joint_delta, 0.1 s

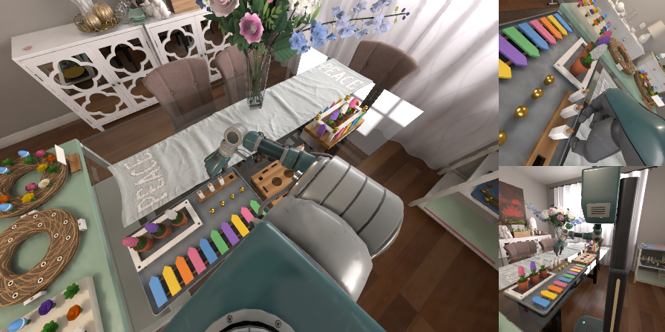R joints 1 41 -11 106 71 -74 -69, 417 -192 115, 13 -2 -99, 13 99 0, 14, tips 15 27 124, 15 68 126, 7 44 74, -10 40 66, -22 39 59. Torso joints 811. Base. Head -46 60. Camera 98 -52 755, 34 -35 -87, -72 -69 0

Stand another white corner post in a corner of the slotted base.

R498493491479498511479501t500500500i500500500m500500500r500500500l500500500 B500500500
